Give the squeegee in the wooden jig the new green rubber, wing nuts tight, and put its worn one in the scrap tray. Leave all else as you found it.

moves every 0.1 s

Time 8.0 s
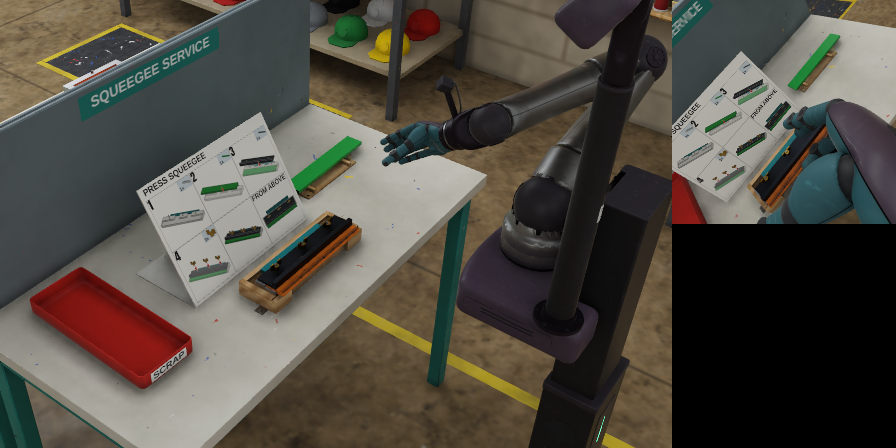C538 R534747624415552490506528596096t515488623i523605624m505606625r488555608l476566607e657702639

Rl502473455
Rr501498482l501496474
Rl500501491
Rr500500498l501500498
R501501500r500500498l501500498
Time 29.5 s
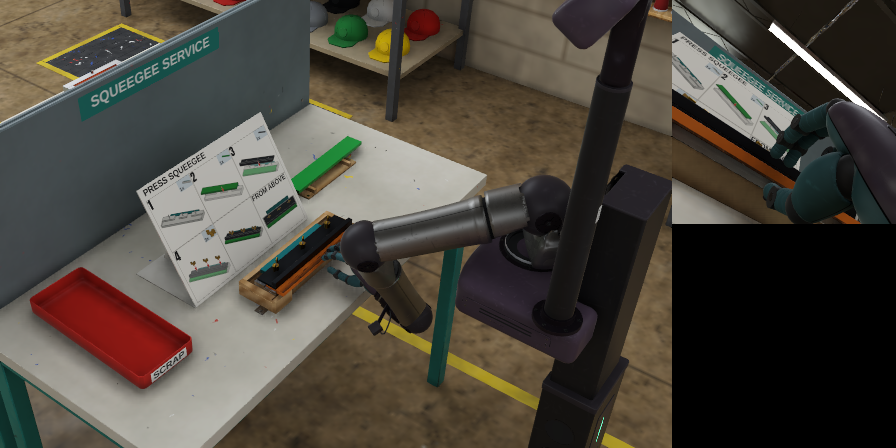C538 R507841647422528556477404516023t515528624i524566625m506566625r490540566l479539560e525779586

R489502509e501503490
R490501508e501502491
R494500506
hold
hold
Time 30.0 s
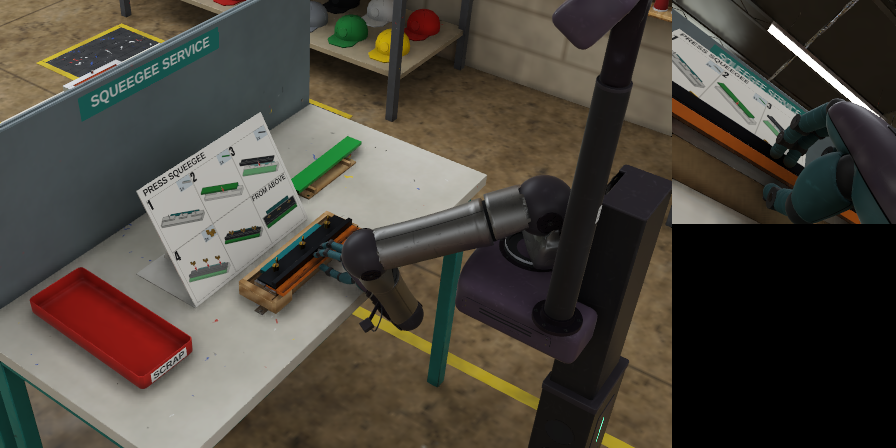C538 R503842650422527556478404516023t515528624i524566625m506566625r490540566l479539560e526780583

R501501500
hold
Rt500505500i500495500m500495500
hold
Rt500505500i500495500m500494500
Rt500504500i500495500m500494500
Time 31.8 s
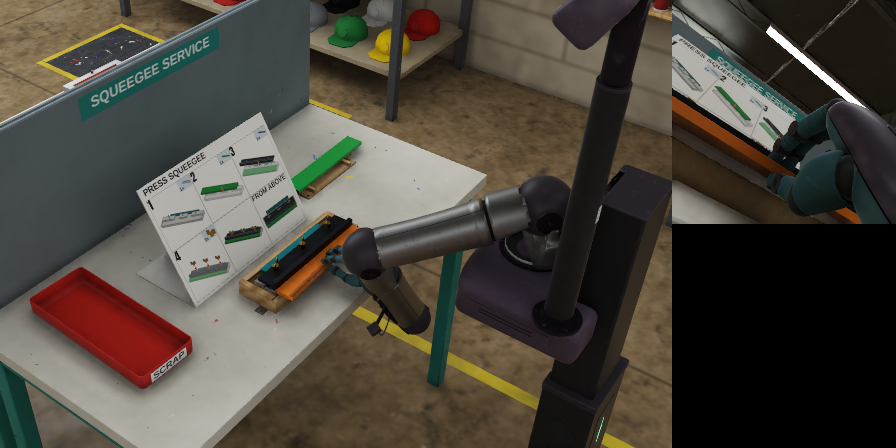C538 R507841647422527556478404516004t515539624i524557625m507558625r490540560l479540555e526781584

R513502491r500501497l500501498
hold
hold
Rt507542473i495476488m498475485r499501499l500501498
hold
hold
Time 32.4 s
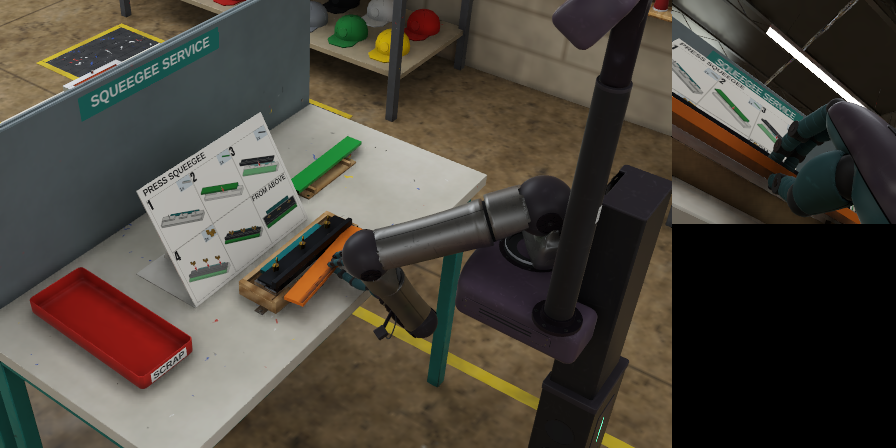C538 R511841645422527556478404516004t514539624i523557625m506558626r490541556l478542551e526781583

Rr500502499 B496500500
B484500500
B468499500
B459499501
B462499500
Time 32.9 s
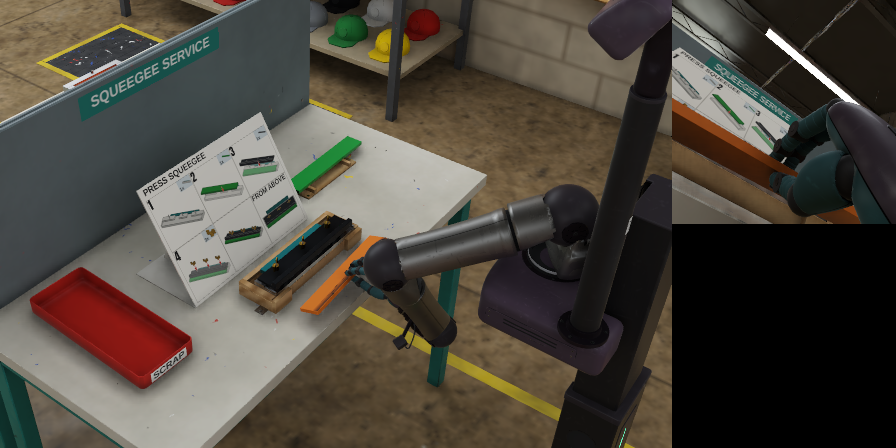C538 R523841636422527556478404516003t514540623i523557625m506558626r490543556l478542551e535781576

B476500500
hold
hold
hold
Rt508540475i495475487m499474484
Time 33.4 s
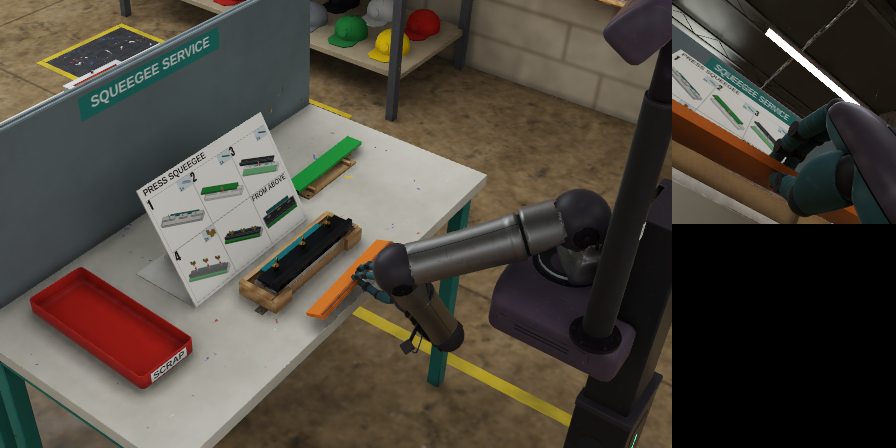C538 R525842634422528556477404516003t514540623i523557626m506558626r490543556l478542551e540781573

hold
hold
hold
hold
R500486501495500494500e494479481
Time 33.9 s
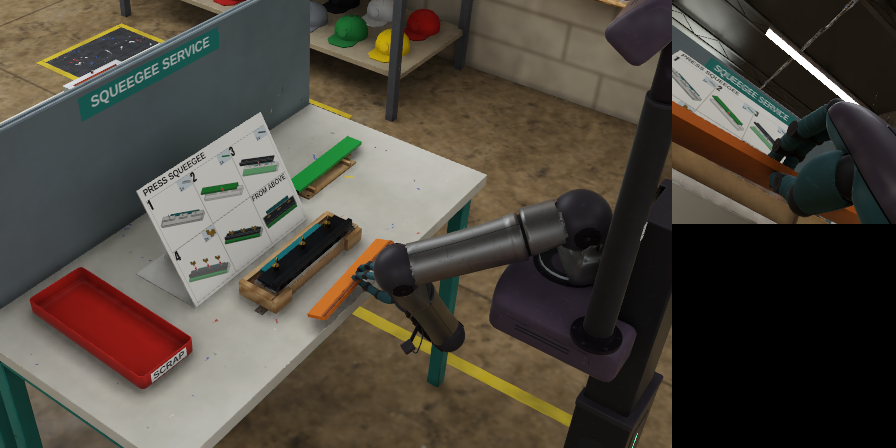C538 R525842634422528556477404516003t514540623i524557625m506558626r490543556l478542551e540781573

R499471501490501487500e491460463
R497460501487503483500e489440453
R495459501486506483500e491428462
R493461503485510485500e494418475
R491464504485512485500
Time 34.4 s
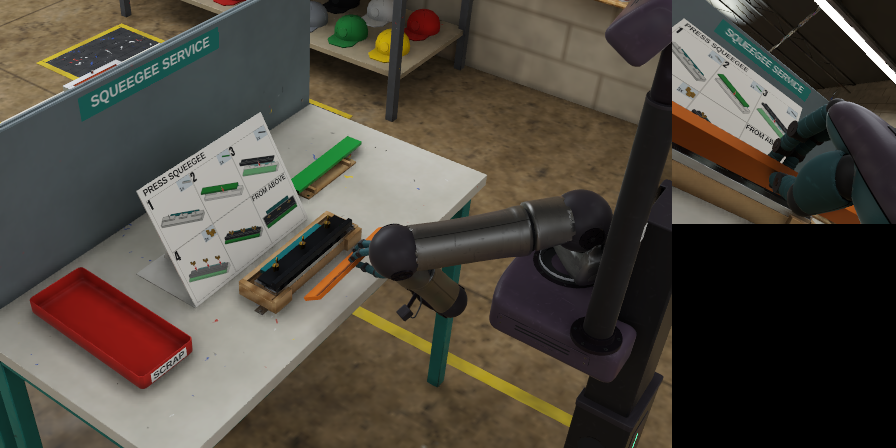C538 R523827635435556552459417537003t514540623i524557625m506558626r490543556l478542551e536758559

R489466504485513486500
R489468504486512486500
R488468504486512486500
R488468505486513485500
R488468505485513485500
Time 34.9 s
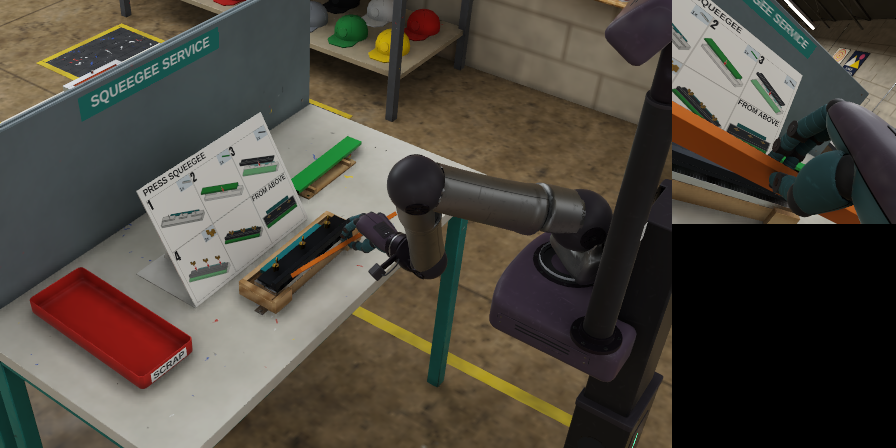C538 R518814637460578548452437562003t514540623i524557625m506558626r490543556l478542551e542719557

R489470504486512486500
R493479502490508491500
hold
R500497500t509539475m498473483
hold
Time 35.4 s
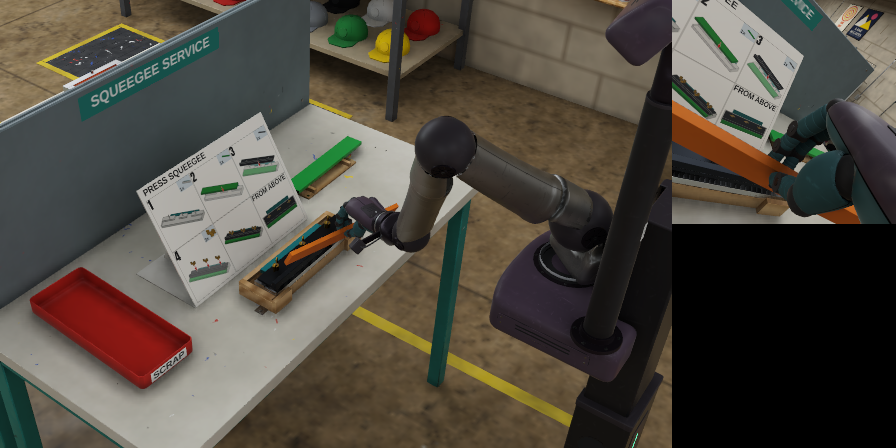C538 R516808637472587542452450572003t515540623i525557625m506558626r490543556l478542551e553700557

R501500501500500500500
hold
hold
hold
B503504500
B507511500
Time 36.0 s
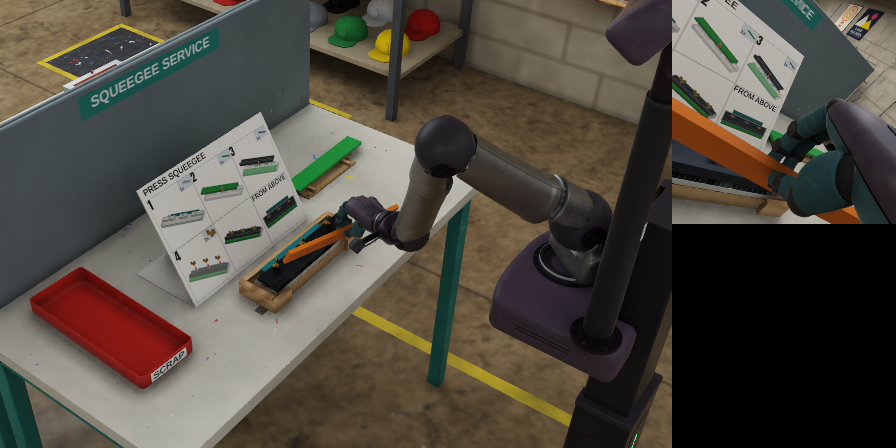C538 R515807637472587542452450572003t515540623i525557625m507558626r490543556l478542551e552700557

B512520501
B516528501
B521536501
R500500499 B525542501
B529548501
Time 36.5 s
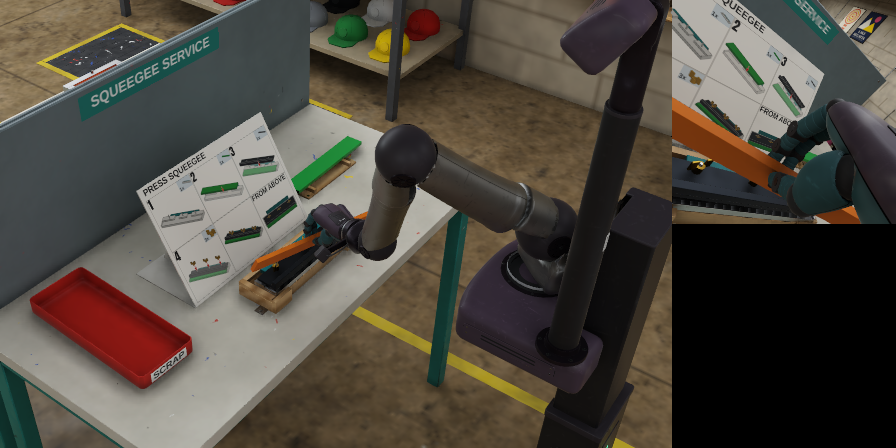C538 R499808630472587542452450572003t515540623i525557625m507558626r490543556l478542551e535700550

B531553501
B533557501
B535559501
B536561501
B536562501
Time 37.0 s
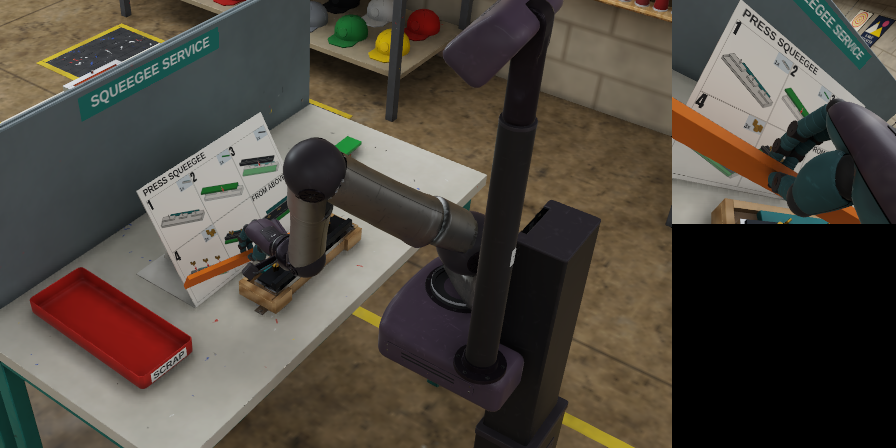C538 R461809615473587541452450572003t515540623i525557625m507558626r490543556l478542551e504699535

B535561502
B534559502
B534556501
B532552501
B529547501
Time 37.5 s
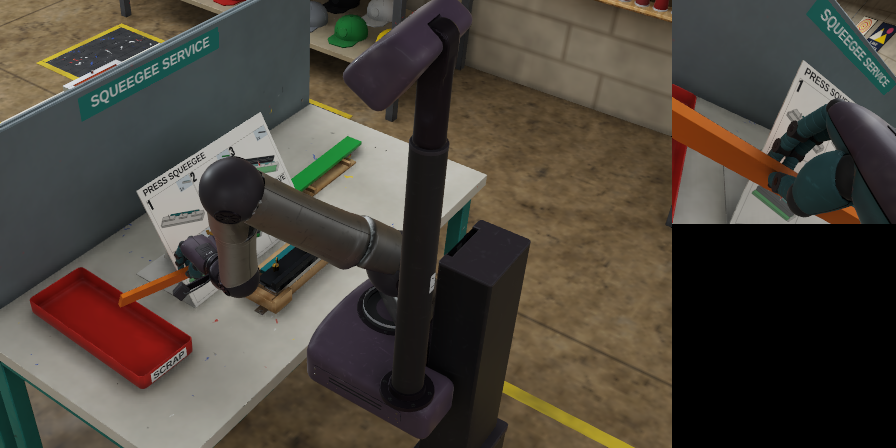C538 R433808601472587542451450572003t515540623i525557625m507558626r490543556l478542551e473698520

B524541501
B520534501
B516527501
B511519500
B506510500
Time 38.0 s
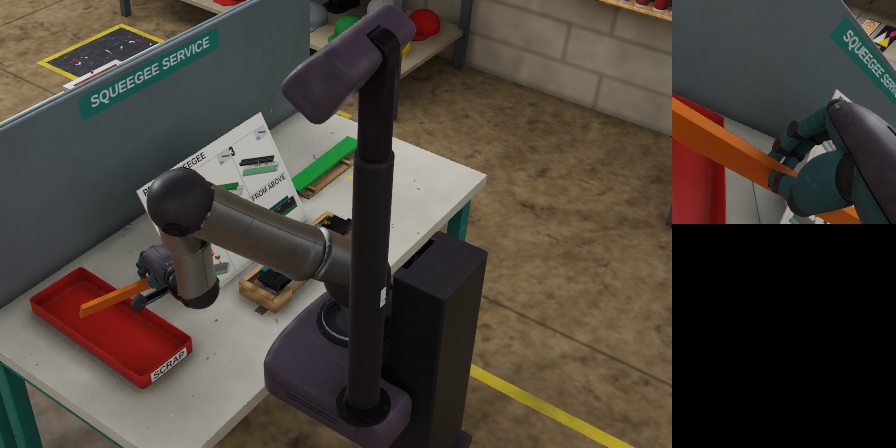C538 R414808593472587541451450571003t515540623i525557625m507558626r490543556l478542551e455698512

hold
hold
hold
hold
hold
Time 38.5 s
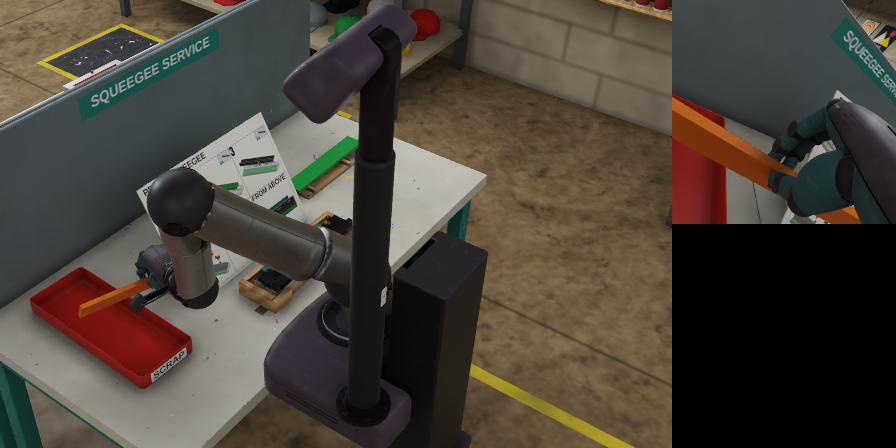C538 R414808593472587541451450572003t515540623i525557625m507558626r490543556l478542551e454698512

hold
hold
R497499502495506499500
R491499504490513497500
R486498505487518496500
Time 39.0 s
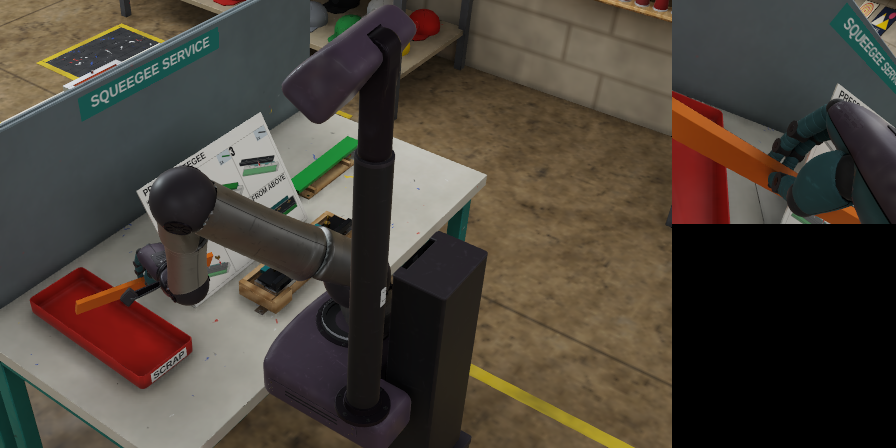C538 R413808594476589539455454577003t515540623i525557625m507558626r490543556l478542551e455697512

R486498504486519496500
R487499502486516496500e494513488
R487499502487514497500e492505510
R487500503488513498500t508539476i494474486m498473482e493493538
R488501505488515498500e495486562
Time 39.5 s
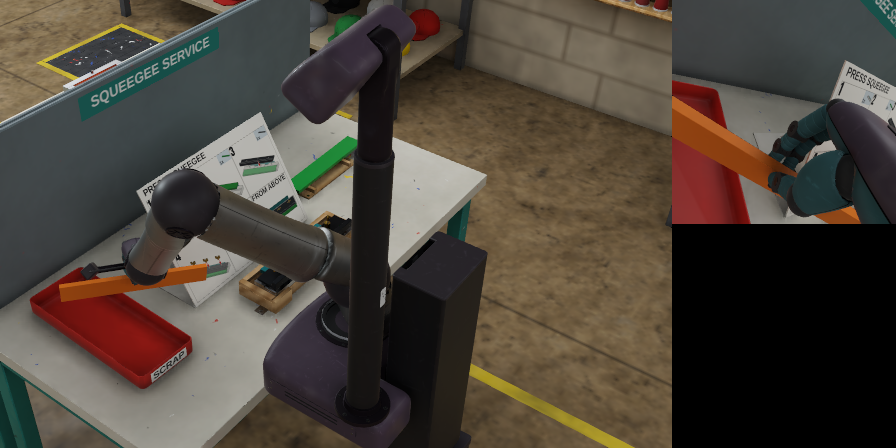C538 R406808595489597524476474594003t515539623i524557625m506557626r490543556l478542551e457696509

R489502505486517497500e496486576
R489503505485519497500m499475483
R488504505484519498500
R487507504484519499500
R487508505484518500500
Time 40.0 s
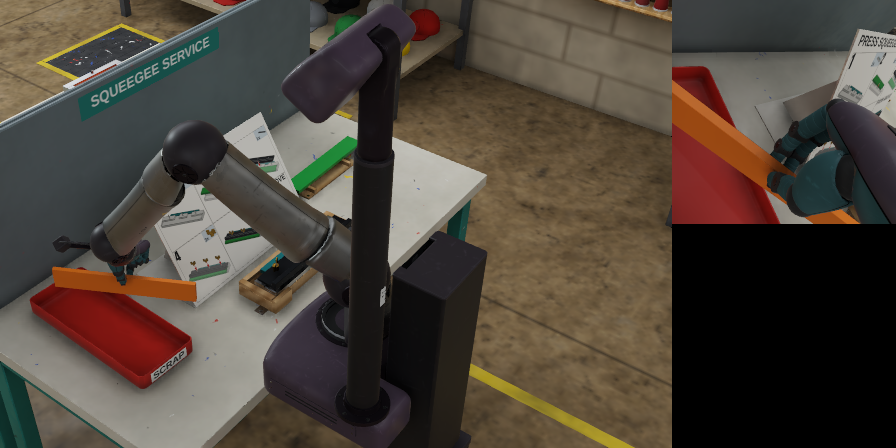C538 R400809596496600506500494600002t516539623i523557626m505556625r490543556l478542551e458690534

R487510505484518501500
R488512505484518502500e488526552
R488515505484519503500e489529556
R488516506485519504500e492532559
R489517506485519505500e494535559
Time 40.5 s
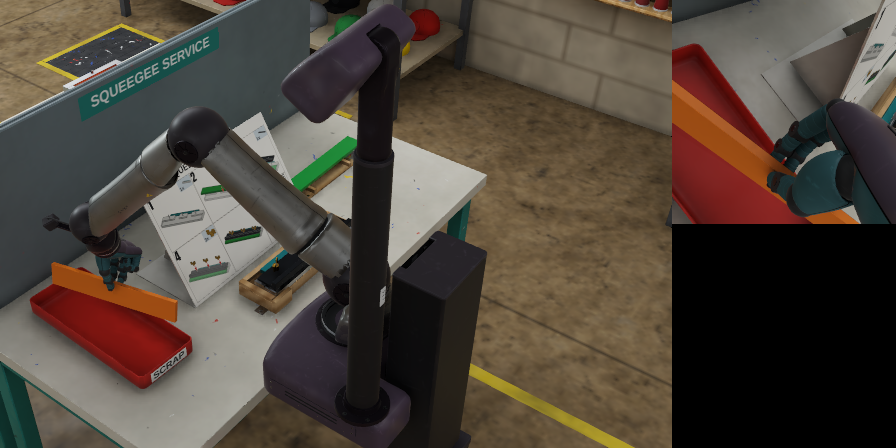C538 R393816598490598483529520594002t516539623i523557626m505556625r490543556l478542551e457696553

R489518506485518505500t506539476i495473486m499476484e496539558
R489519505485518506500e497542556
R489519505485518506500e498545554
R489519505486519506500e500548551
R490517504487517505500e500548544
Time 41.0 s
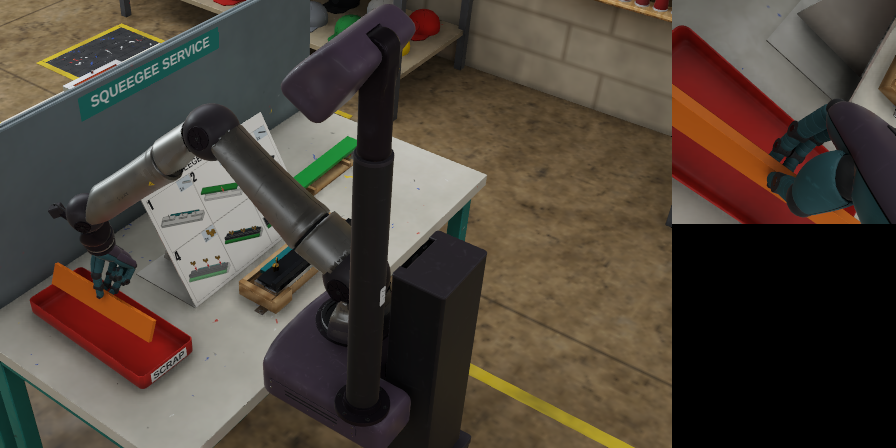C538 R387824599475591467551541576003t516539623i524557626m506556625r490543556l478542551e459707575

R494511503491511504500
hold
hold
hold
R499514491501498501500t505539477i494474486
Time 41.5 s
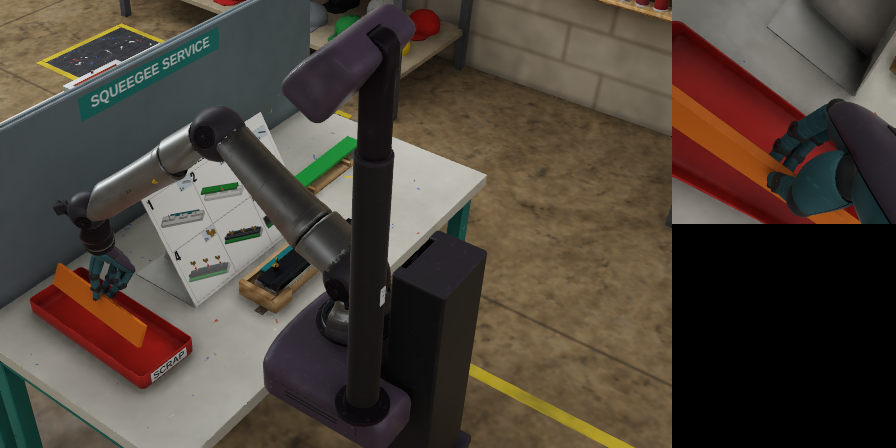C538 R385826600471588463555547569003t516539623i524557626m506556625r490543556l478542551e461712581

R496528484502495501500
R496537480501494502500
R497534484501495502500
R500528492499497503500
R503522498497499503500
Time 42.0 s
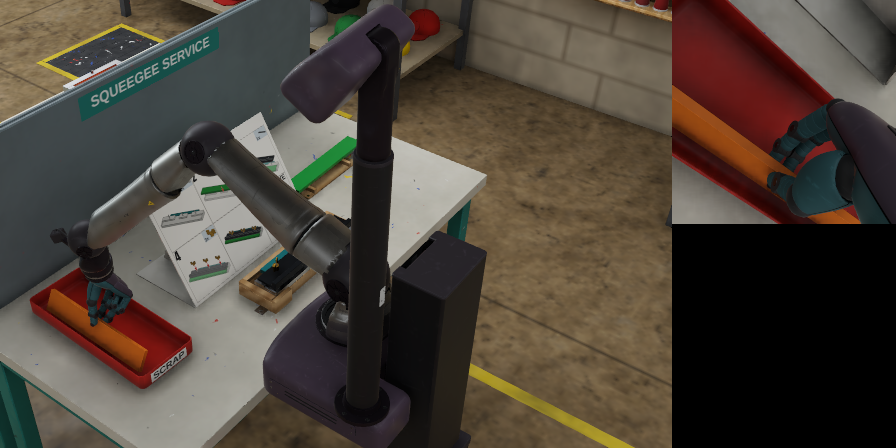C538 R383839594471588462549548573003t516539623i524557626m506556625r490543556l478542551e456719580

R506516505494500505500
R509512508493500506500
R508506508494500506500
hold
R503502501
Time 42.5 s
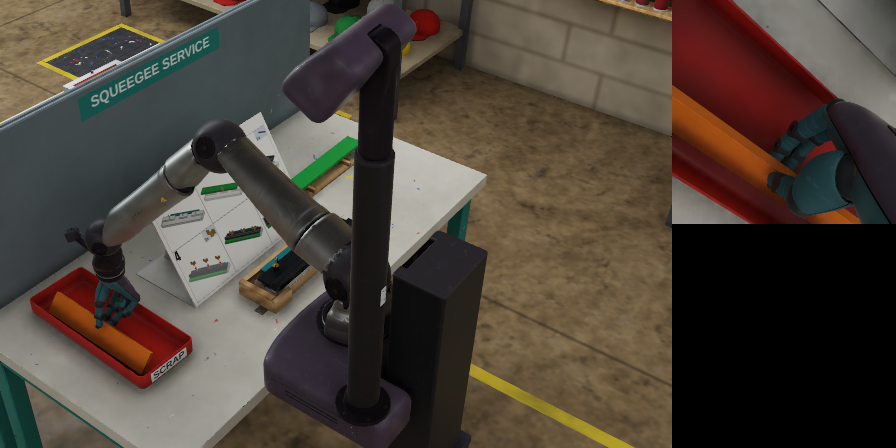C538 R385843596465582455545557569002t516539623i524557626m506556626r490543556l478542551e460722587

hold
hold
R503504501499500501500t502521491i497486494m499487493
R504505502497500502500t500499500i500499500m500499500
R505507503495500504500t500498500i500502500m500502500
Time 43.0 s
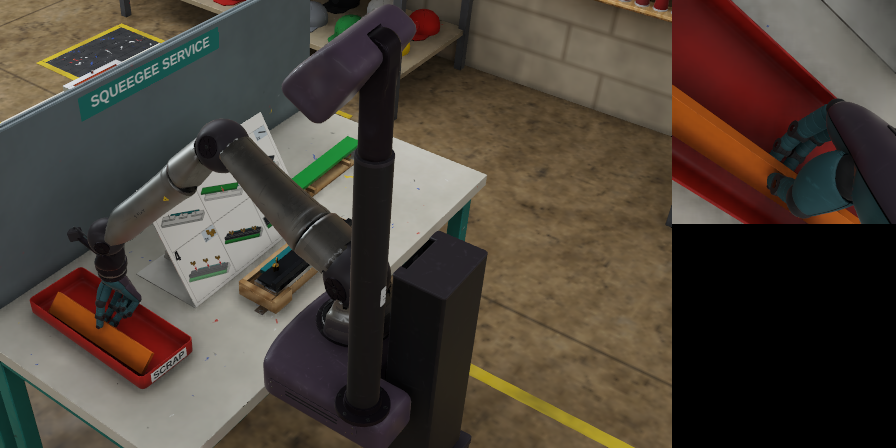C538 R385844597464581453544559567006t516537623i524558626m506557626r490543556l478542551e461723589

R505504503495500504500t500497500i500504500m500504500
R506495504497500502500t500491500i500510499m500510499r500499502l500499501e506517513
R507483505501501498500t500476500i501521498m500523498r500497503l501497503e502507505
R506469503507502493500t500470501i499534497m500533497r500499505l501498505
R503459499513502489500i498527498m500522499r500499504
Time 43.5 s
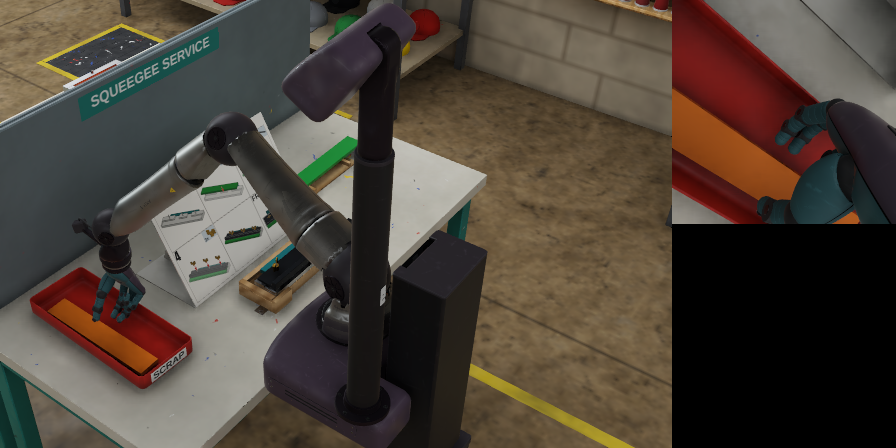C538 R387840599464580453545560566052t516515624i525582625m506582625r490541559l479539554e465721592

R504458494517498488500i499509500m500508500l500500502
R508461491518494489500i500497502m500499501r500500502l500500502
R513469490517488491500i500495502r500500502
R516476489515484493500i500497501r500500502l500500502
R518482488514481495500r500500502
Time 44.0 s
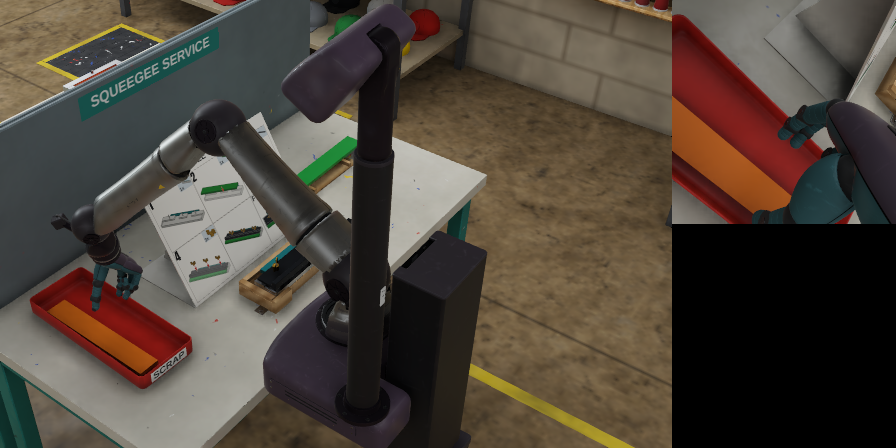C538 R392824596482594472542533585071t515504624i524590626m506590625r490541563l478539558e461707578

R519486488513480496500r500500502l501500502
R519487488512480497500r500500502
R520488489512480497500
R520488489512480498500
R521489490512480498500e498489480
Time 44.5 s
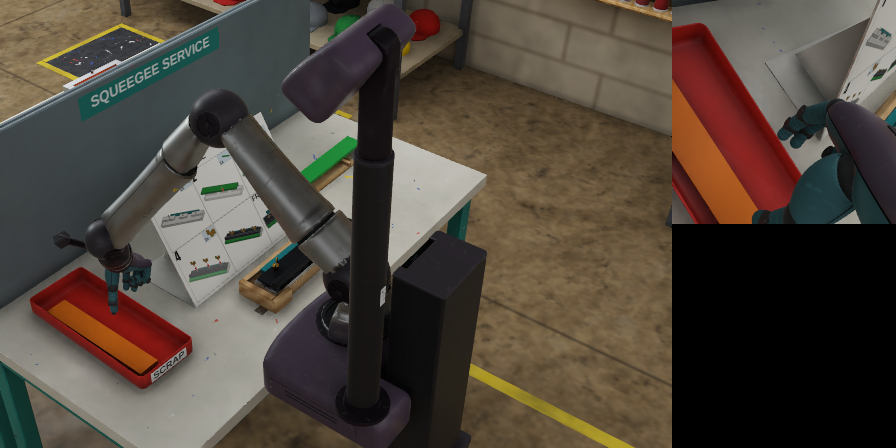C538 R399819592492599485518516597071t515504624i524589626m506590625r490541566l479539559e463696569

R522489491512479499500e499489480
R524490493512479499500
R525491495512480500500
R526492496512480501500
R526493498513480502500
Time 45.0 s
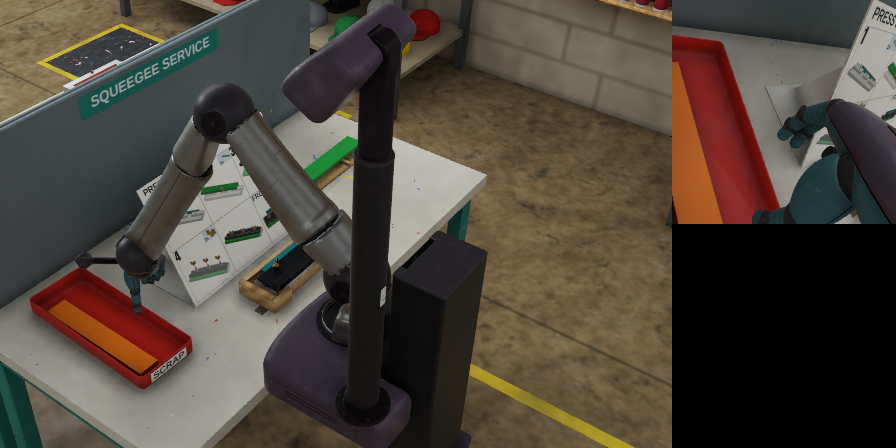C538 R410814590495600503485496599071t515504624i524589626m506590625r490541566l479539559e467687558

R528494500512479503500
R529495502512480504500
R530496503511480504500
R531497504511480505500
R531498506511479505500
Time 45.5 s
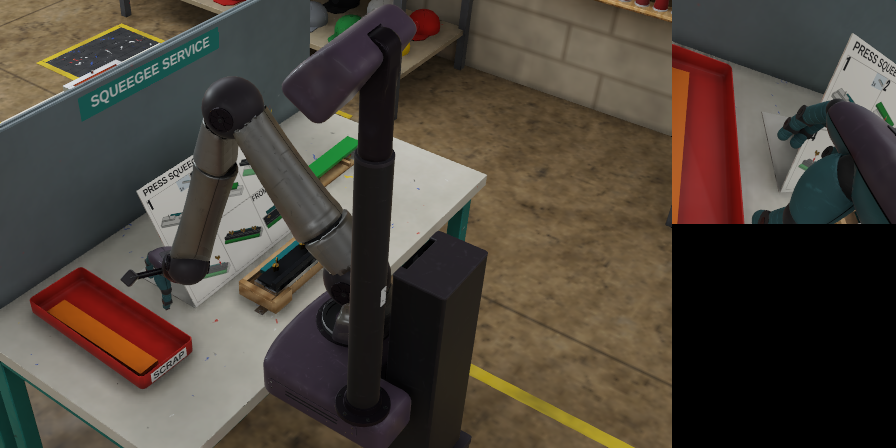C538 R421812592486597518457478588071t515504624i524589626m506590625r490541566l479539559e471683555

R532498507511479506500
R532499508510479506500
R532499508510479507500
R531499508510479507500e505517540
R531499507510479507500e506520542
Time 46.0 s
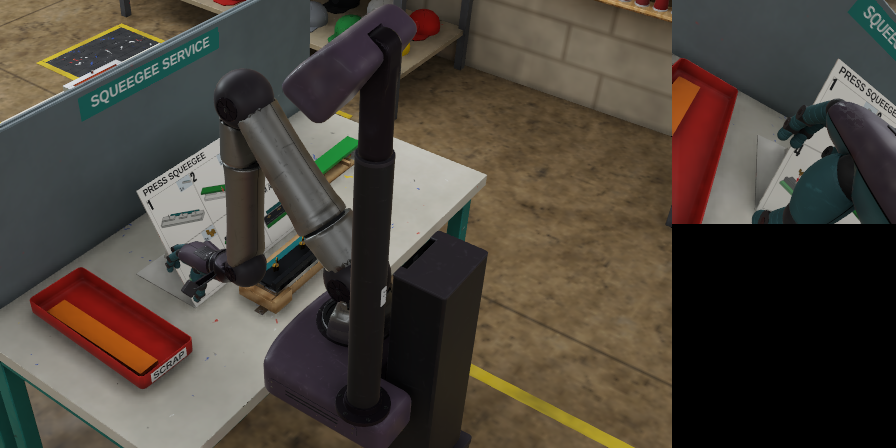C538 R432811595472593526437462568071t515504624i524589626m506590625r490541566l479539559e474686566

R530500507509480506500
R522500504506486505500
R512501502
hold
hold
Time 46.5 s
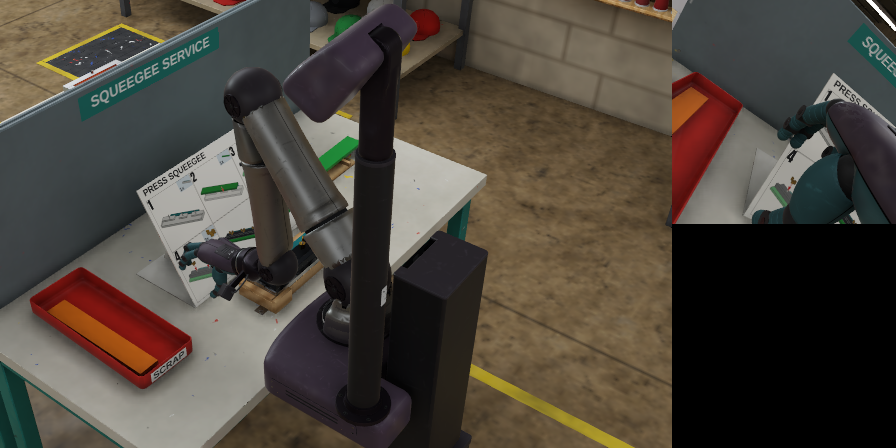C538 R440810597462588527429453552071t515504624i524589626m506590625r490541566l479539559e477690577

hold
hold
hold
R502501499
R502502499
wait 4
B500497500
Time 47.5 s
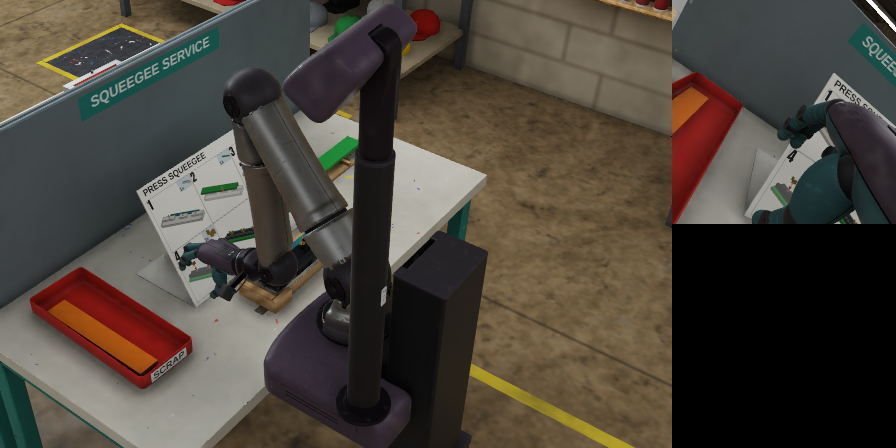C538 R440810597462588527429453552071t515504624i524589626m506590625r490541566l479539559e476691577

B499491500
R503501500 B498483500
B497476500
B497470500
B496465500
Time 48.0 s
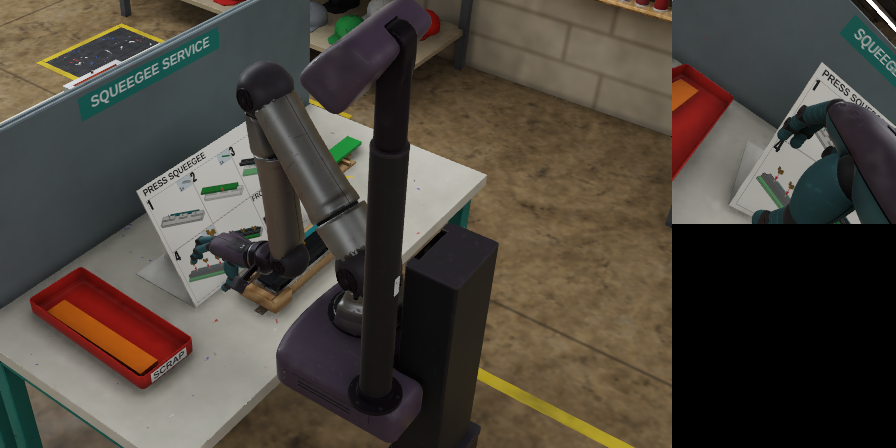C538 R446810604462588527429453552071t515504624i524589626m506590625r490541566l479539559e483691585

B496459500
B495453500
B495448501
B494443501
B494439500
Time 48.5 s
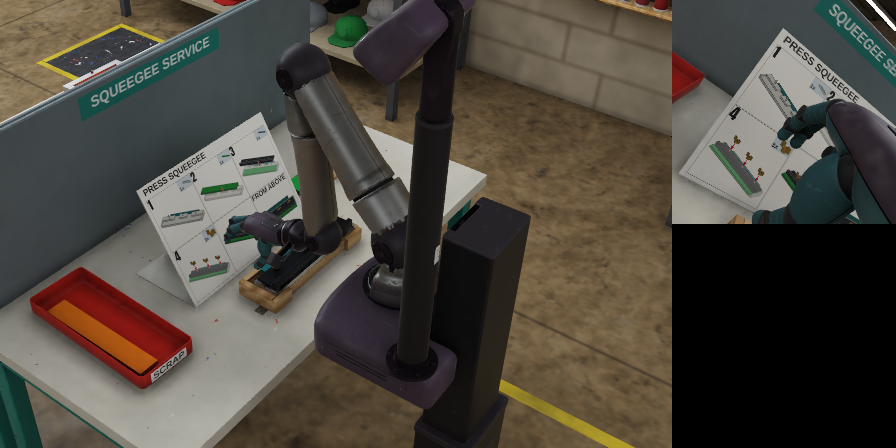C538 R463810623462588527429453552071t515504624i524589626m506590625r490541566l479539559e500691603

B493435500
B493432500
B493429500
B492427500
B492426500
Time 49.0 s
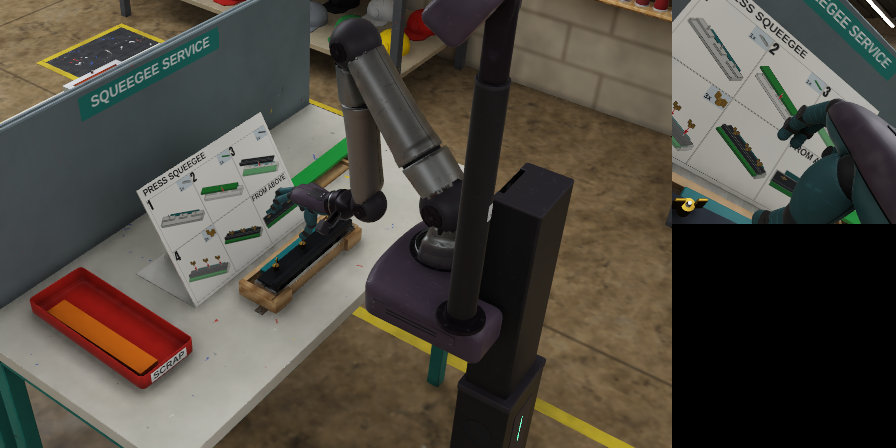C538 R484810647462588527429453552071t515504624i524589626m506590625r490541566l479539559e524691631

B492425500
B492425501
B492426501
B493427500
B493428500
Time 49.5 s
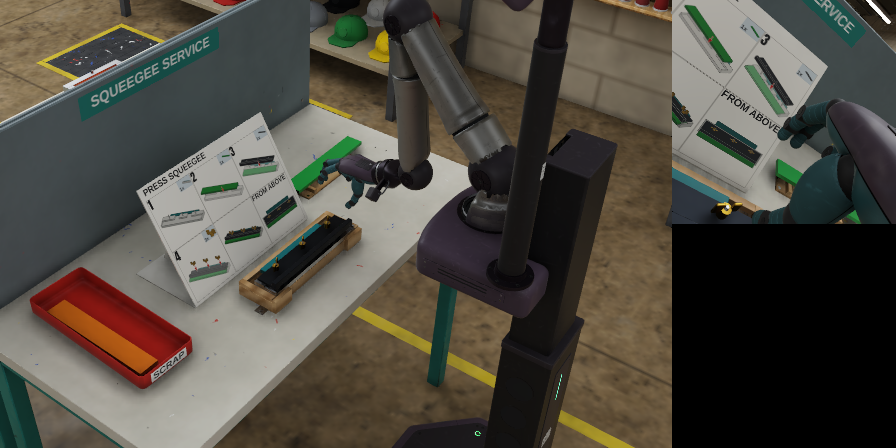C538 R513810680462588527429453552071t515504624i524589626m506590625r490541566l479539559e550691660

B493430500
B493433500
B493437500
B494441501
B494445500
